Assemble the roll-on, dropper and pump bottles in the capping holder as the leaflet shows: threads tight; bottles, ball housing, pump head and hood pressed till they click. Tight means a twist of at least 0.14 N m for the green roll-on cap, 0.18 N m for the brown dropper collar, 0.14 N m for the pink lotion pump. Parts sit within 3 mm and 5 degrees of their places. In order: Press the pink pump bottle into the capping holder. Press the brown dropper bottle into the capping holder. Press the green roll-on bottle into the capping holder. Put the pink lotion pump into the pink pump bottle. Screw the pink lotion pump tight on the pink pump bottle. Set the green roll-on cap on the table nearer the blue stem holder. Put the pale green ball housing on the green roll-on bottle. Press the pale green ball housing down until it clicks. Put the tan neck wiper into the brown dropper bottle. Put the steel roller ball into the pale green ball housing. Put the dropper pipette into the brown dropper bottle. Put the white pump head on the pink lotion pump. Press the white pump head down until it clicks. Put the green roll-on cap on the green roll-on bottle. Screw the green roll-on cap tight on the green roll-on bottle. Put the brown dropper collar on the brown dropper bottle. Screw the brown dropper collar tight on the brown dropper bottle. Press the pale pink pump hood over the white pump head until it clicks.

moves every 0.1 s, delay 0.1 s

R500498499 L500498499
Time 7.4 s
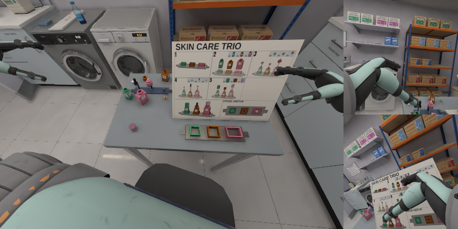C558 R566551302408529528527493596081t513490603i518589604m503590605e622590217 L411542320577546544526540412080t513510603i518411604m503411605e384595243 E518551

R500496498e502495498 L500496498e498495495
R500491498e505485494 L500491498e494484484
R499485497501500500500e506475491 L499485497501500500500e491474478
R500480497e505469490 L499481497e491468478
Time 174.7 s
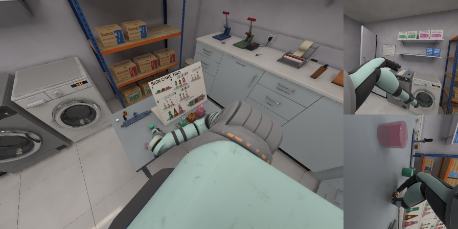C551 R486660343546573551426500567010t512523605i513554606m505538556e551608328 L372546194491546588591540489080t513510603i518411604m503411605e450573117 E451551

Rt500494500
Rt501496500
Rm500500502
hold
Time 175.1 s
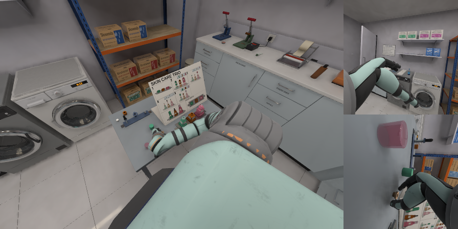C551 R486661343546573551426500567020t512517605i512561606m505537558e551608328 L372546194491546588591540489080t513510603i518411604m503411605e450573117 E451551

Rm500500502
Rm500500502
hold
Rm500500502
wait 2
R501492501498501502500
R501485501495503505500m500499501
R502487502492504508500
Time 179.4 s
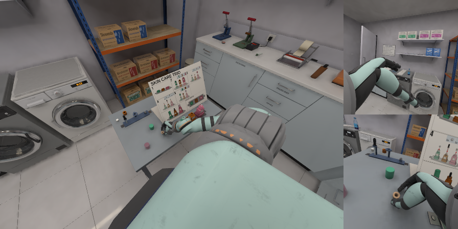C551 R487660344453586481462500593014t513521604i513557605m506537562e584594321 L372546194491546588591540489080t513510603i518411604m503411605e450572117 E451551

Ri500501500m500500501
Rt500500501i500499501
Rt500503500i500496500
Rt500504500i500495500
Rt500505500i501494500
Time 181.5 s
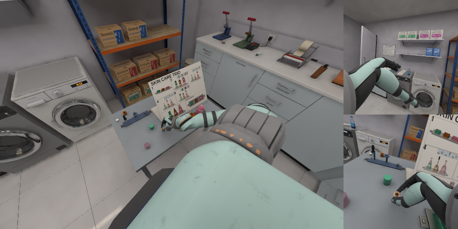C551 R488648344455588484466500594006t513525605i513551605m506537557e586588324 L372546194491546588591540489080t513510603i518411604m503411605e450572117 E451551

R524464514502506492500
R533473519502506492500
R538483521502507492500
R540491523502507492500
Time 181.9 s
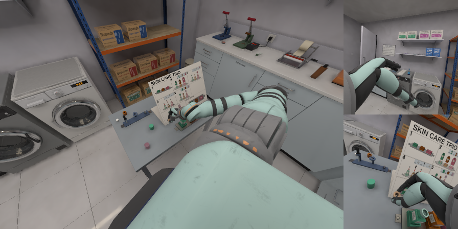C551 R501635351464593491475500597006t513525605i513551605m506537557e591572329 L372546194491546588591540489080t513510603i518411604m503411605e450572117 E451551

R542496524502507492500e509460499
R542499524502507492500e504463500
R541502525502507492500e503467499 Le500499500
R540503524501506492500
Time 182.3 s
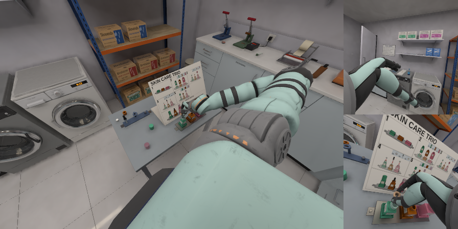C551 R519633361475597496485500599006t513525605i513551605m506537557e595554329 L372546194491546588591540489080t513510603i518411604m503411605e449572117 E451551

R535506520501506493500
R527509516501505494500
R517512510500503496500
R508513505500502498500
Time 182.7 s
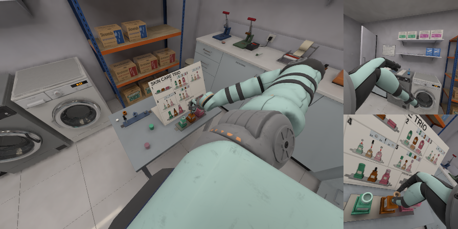C551 R532636369483599499492500600006t513525605i513551605m506537557e596547328 L372546194491546588591540489080t513510603i518411604m503411605e450572117 E451551

R503508502
hold
hold
hold
R499501501
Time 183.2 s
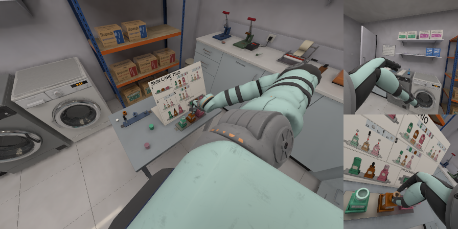C551 R535640370485599499494500600006t513525605i513551605m506537557e597551327 L372546194491546588591540489080t513510603i518411604m503411605e449572117 E451551

R499503501
R500503501
hold
R499501500
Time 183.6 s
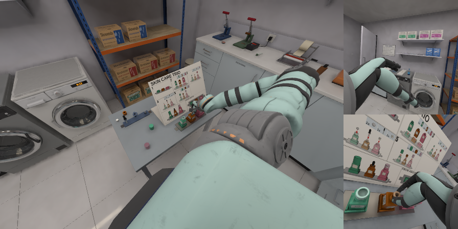C551 R535642370485599499494500600006t513525605i513551605m506537557e597552327 L372546194491546588591540489080t513510603i518411604m503411605e449572117 E451551

hold
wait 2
R499499501
R499500501
hold
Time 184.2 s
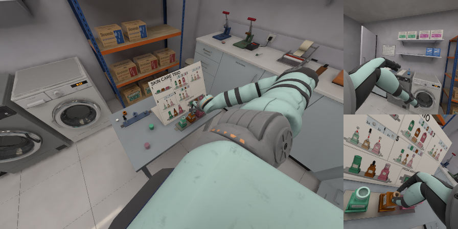C551 R534642370485599499494500600006t513525605i513551605m506537557e597553327 L372546194491546588591540489080t513510603i518411604m503411605e449572117 E451551

R498499500
R497499500
R498499501500500501500
R500500501500500506500
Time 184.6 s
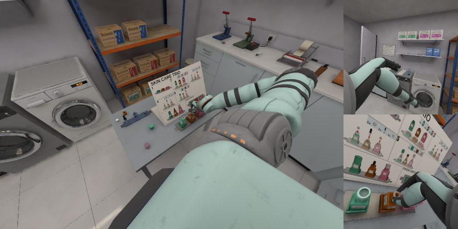C551 R534642370485599499494500600006t513525605i513551605m506537557e597554327 L372546194490546588591540489080t513510603i518411604m503411605e449572117 E451551

R501500500499500510500
R502500500499500508500
hold
hold
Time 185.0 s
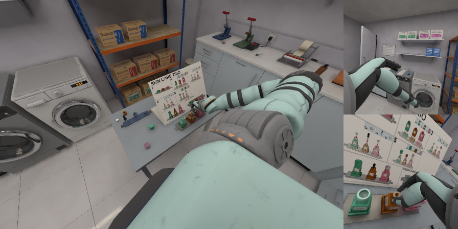C551 R534643370474597498494500600006t513525605i513551605m506537557e599555324 L372546194491546588591540489080t513510603i518411604m503411605e449572117 E451551

hold
R500499501500500507500
R501500501500500513500
R503501500499500515500
